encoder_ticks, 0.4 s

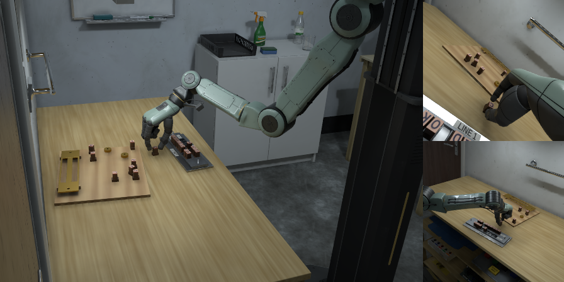R joints 50 23 81 39 -82 -60, 569 -359 37, 13 3 -99, 97 21 13, 11, tips 19 35 149, 21 78 151, 8 53 89, -13 48 80. Torso joints 623. Base. Camera 795 1110 774, -26 -86 -43, -96 26 4
2618,2314,2971,2492,1115,1368,11,19,35,149,21,78,151,8,53,89,-13,48,80,623,0,0,2048

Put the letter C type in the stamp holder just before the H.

2618,2313,2967,2492,1119,1365,7,19,39,149,21,73,151,8,53,89,-13,48,80,623,0,0,2048
